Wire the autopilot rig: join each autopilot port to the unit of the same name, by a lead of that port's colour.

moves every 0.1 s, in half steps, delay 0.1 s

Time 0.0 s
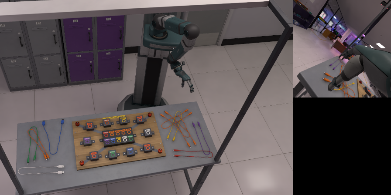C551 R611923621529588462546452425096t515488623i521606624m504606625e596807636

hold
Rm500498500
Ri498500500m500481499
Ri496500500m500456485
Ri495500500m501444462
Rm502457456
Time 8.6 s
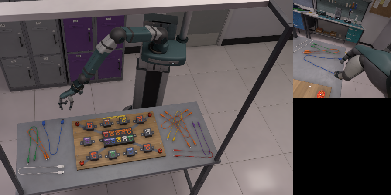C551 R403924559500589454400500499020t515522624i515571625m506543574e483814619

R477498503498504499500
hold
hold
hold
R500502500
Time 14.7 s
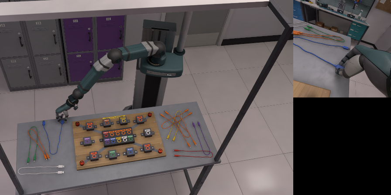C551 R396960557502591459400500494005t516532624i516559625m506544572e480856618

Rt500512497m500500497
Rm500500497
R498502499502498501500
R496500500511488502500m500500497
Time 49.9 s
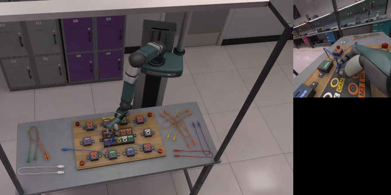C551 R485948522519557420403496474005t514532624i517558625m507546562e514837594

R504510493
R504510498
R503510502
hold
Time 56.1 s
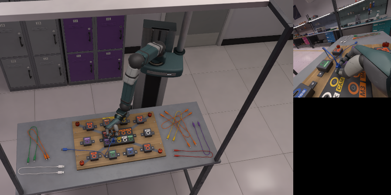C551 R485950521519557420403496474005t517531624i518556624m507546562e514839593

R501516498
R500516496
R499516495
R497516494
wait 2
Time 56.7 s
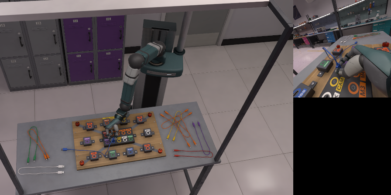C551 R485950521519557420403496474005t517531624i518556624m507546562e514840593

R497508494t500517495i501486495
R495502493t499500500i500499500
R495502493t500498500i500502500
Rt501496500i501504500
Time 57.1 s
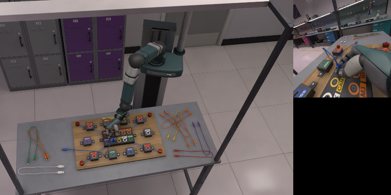C551 R485949521519558421403496474007t516529624i517557624m507546562e514839593

hold
hold
hold
hold
R500500500t501500499
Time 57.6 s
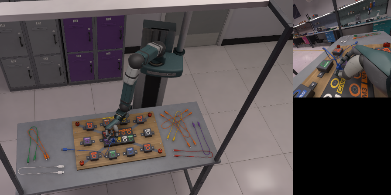C551 R485950520519558421403496474013t517525624i518561624m507546562e514839593

hold
R502494501
R503484502
R503478502t500501500
R506476501t499501501i499503501m500499504
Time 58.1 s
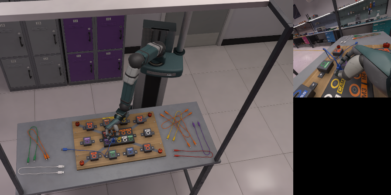C551 R485949520519558421404497474013t517525623i518561624m507546562e514838594

R506482501i498504501m500499506
R503490499500500500500t498501501i498504501
Ri499503500m500500506
R500500500i499502500m500501504
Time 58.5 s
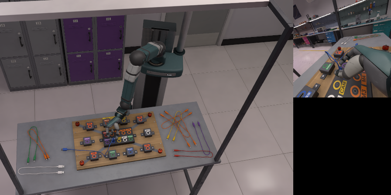C551 R486945521520558421404497474013t516526624i516564625m507544567e515834595

Rm500500502
Rm500500502
hold
R501502498t500506500i500496500m500499504
hold
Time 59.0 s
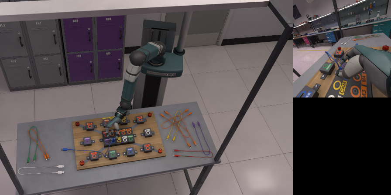C551 R486945521520557421404497474014t515527625i515566625m507544572e515834595

Ri500496500
Rt500505500i501495500
Rt500505500
Ri501495500
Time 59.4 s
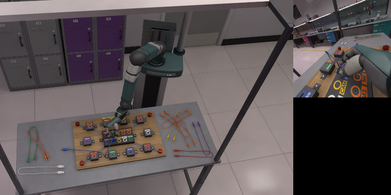C551 R486945520520557421404497474004t515534625i516561625m507544575e515834595

Rt500505500i500495500
Rt500501500
Ri500495500
Ri501495500
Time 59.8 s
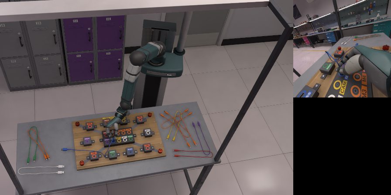C551 R486945520520557421404497474000t516536625i516556626m507544575e515834595

Rt500504499i501498499
Rt500508498i501495498m500500498
Rt500513496i501491496m500500497
hold
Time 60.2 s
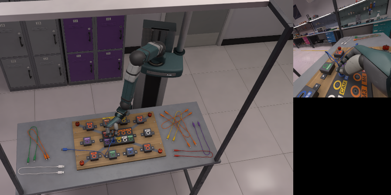C551 R486945520520557421404497474000t516537625i517554626m507544574e515834595

Rm500500497
Rt501511497i502490497m500500497
Rm500500497
Rm500500497
Rt501512496m500500497
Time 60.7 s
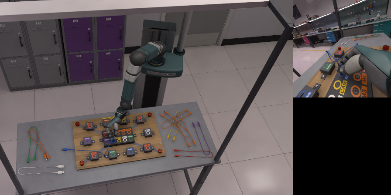C551 R486945520520557421404497474000t515538625i517554626m507544569e515834595

R500504500t501517494i502485494m500500497
R502510501t501518493i502483493m500500497
R502514501t502519493i503482493m500500497
R503520502t501520492i503481492
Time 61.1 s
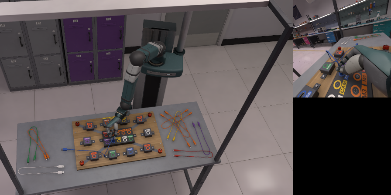C551 R486945521520557420404496474000t516539625i516554626m507544565e515835595

R502524501503500499500i503481492m500501498
R499524497
R499524497t497518493
R501526498
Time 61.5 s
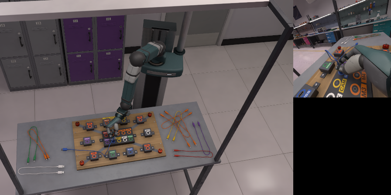C551 R486946521520557420404496474000t520541624i522554626m507545563e515836594

R503524499
R502524501
R499524502
R496524502
R496524500
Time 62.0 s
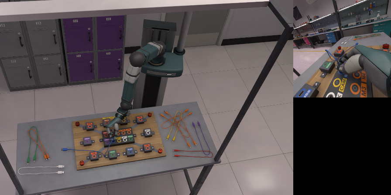C551 R487946521520556420404496474000t521542624i521556627m507545563e515837594

R498524499
hold
hold
R499518497t497526488i500471485
R498512496t499530485i501466481
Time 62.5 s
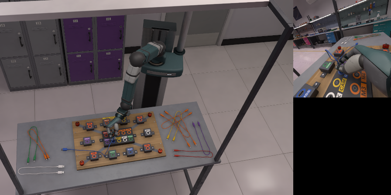C551 R486946521520556420404496474000t521542624i521555627m507545563e515837594

R498506496t497520490i500474486m500499503
R497504501t496501498i499494496m500500506
Rt496487500i498511499m499499510
Rt496485501i498514500m500499508
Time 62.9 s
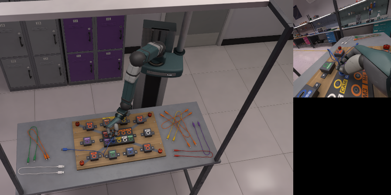C551 R486946520520557420404496473000t519540624i518553625m507544566e515835595

R501506503t496485501i497515501m500500502
Ri497514501m500500502
Rt500498500i499505500
Rt500502500i500499500
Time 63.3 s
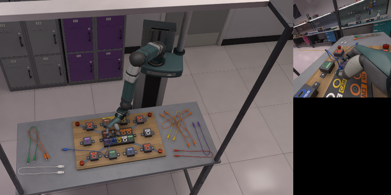C551 R486947521520558421404497473016t515525624i515569625m507544572e515836595

R499496502i500496500
R496484514
R494466526500502500500i500498500
R490442529501502503500
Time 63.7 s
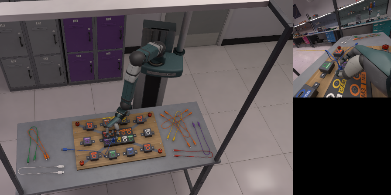C551 R486945522520558421404497474014t515527624i515568625m506543574e515834595

R486426520503500506500
R474438505510496515500
R460460493515492525500t500496500i500504500
R453480486520488530500
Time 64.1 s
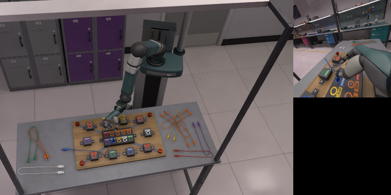C551 R482932526516561423404492474014t515527624i515567625m506543574e516823603

R452490483520488530500
R454492484520488530500
R454494484520488530500
R454496484520488530500
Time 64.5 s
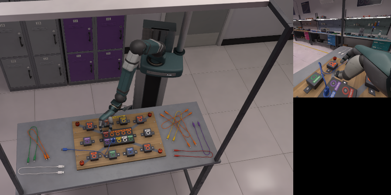C551 R472930523508574433410476463019t515523624i515571625m506543574e514822605

R455496483520486530500
R456498484520486530500
R455498485521486528500
R455498485519486527500
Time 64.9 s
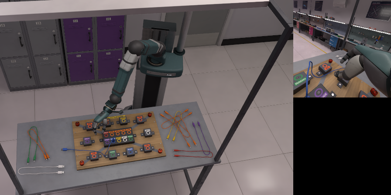C551 R463929520496583445421464450020t515523624i515571625m506543574e512823605

R455498485519486527500
R456500484521486528500
R456498484521486528500
R455498485521486528500
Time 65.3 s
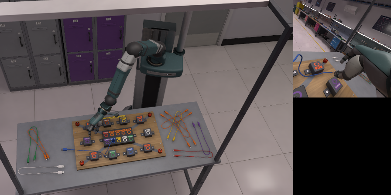C551 R453929517484589457435457437020t515523624i515571625m506543574e509826604

R455500485521486528500
R456500484521486528500
R458500485522486527500
R458498485522486527500
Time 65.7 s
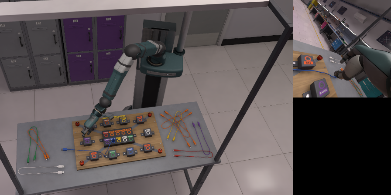C551 R443929514470590468451456424020t515523624i515571625m506543574e506831603

R458500485521484528500
R458502485521484528500
R457506486522486527500
R457510486520486526500
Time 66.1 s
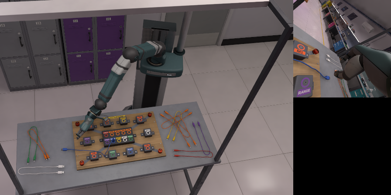C551 R434929511455586477469461413020t515523624i515571625m506543574e504836602

R457514486522484527500
R458522485522484527500
R458528485522484527500
R458536485522484527500
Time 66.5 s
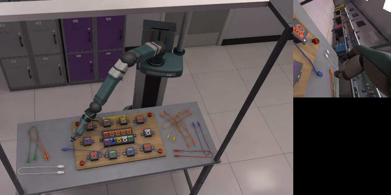C551 R424932508441579485486471405020t515523624i515571625m506543574e500844600

R457540486522484527500
R457550486522484527500
R459558487520486526500
R471568490512490519500
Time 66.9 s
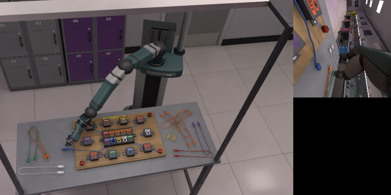C551 R414940505428569489501486401020t515523624i515571625m506543574e497860597

R485570494507494511500
R497556498
R500536500
R500516500
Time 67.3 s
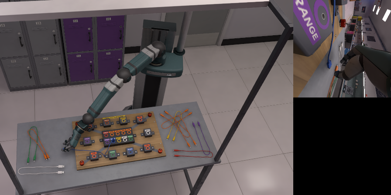C551 R410954504423563490507494400020t515523624i515571625m506543574e496878597

hold
hold
hold
R507512500t500502500
R514522499500498500500t501506499i501496499m500500499
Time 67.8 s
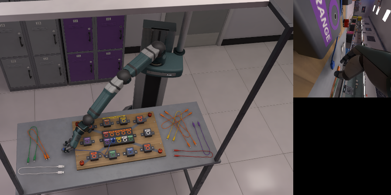C551 R410956504423563490507493401020t515523624i515571625m506543574e496881597

R512524500t500506500i500495500m500500501
R504518500m500500501
R500512500m500500501
R500510500
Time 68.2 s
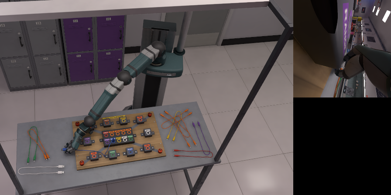C551 R412960504423563489508493401012t515528624i515567625m506543574e497883597

R500506500t501505499i501494499m500500498
R500506500t502510497i501490497m500500497
R500506500t502509498i501492498m500500497
Rt503509498i501493498m500500497
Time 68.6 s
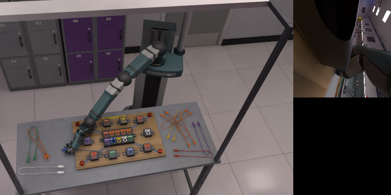C551 R412961504423563489508493401006t513531624i516562624m506543573e497885598

Ri501493498m500500497
Rt503508498m500500497
Rt503509498m500500497
Ri501493498m500500497
Rm500500497
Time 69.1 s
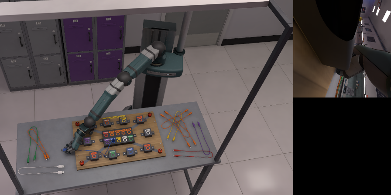C551 R412961504423562489508493401004t513533623i516561624m507544569e497886598

R502502501499502497500i501492498m500500497
R501498510502506485500
R501496519503512474500m500501497
R499494525503518467500t503507498i501492498
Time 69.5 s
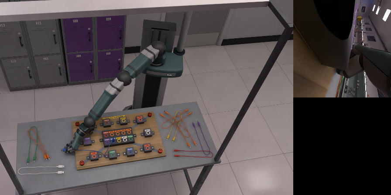C551 R412961504425566491506493400003t513534623i516562624m507544565e497884598

R497494526501520466500t503503499i501496499
R498496524500522468500t502502500m500500501
R498496524499522469500i500497499m500500502
R498496524498524471500
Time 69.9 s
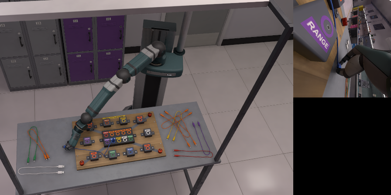C551 R412960510442581501491495401005t514534623i516562625m507545563e495880598

R497498521497522473500
R497498512498514483500i500496499m500500501
R500500504
hold
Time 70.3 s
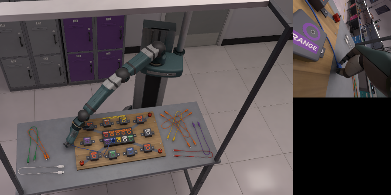C551 R412960514458590507476496403005t514533624i515562625m507544565e493879600

R500500500500500500500
R500496500i501495499
R500476500497504498500t502503499
R498450499493508496500
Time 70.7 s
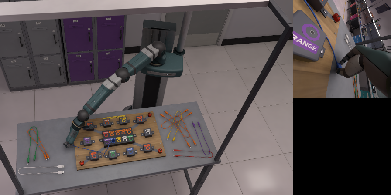C551 R412960514458591508476497403005t514533624i515562625m507544565e493879600

R498428496487516490500t501504499
R500420493481524484500t500505499
R504422486478526482500
R508428479476526481500
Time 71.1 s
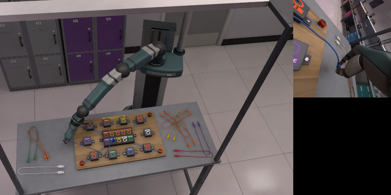C551 R412947513465594503465490407005t515533624i516562625m507544565e493866600

R511434474476524481500
R513436470476524481500
R513438470476524481500
R513440470476524481500
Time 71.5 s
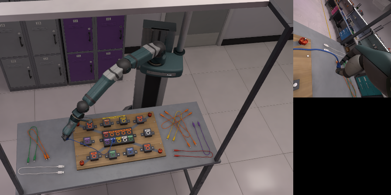C551 R415933508477597492447481418005t514533624i516562625m507544565e495858600

R513442473476522481500
R512446475478520482500
R508458482483516485500
R505472487489510491500
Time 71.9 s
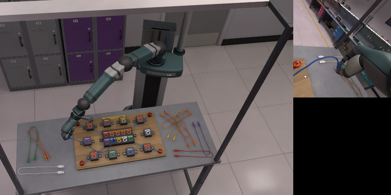C551 R418921502488597478431476431005t514533624i516562625m507544565e497853600

R503488495
hold
R500500500500500500500
hold
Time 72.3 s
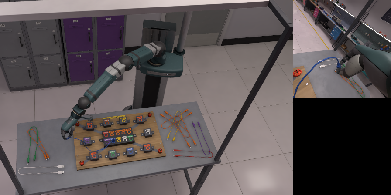C551 R419917500491596474427476436005t514533624i516562625m507544565e497851600

hold
Rt499504499
hold
hold
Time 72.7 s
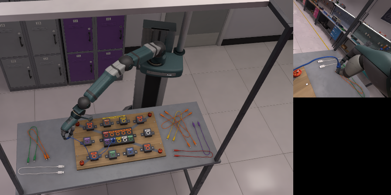C551 R419917500491596474427476436005t514533624i516562625m507544565e497851600

hold
hold
hold
hold
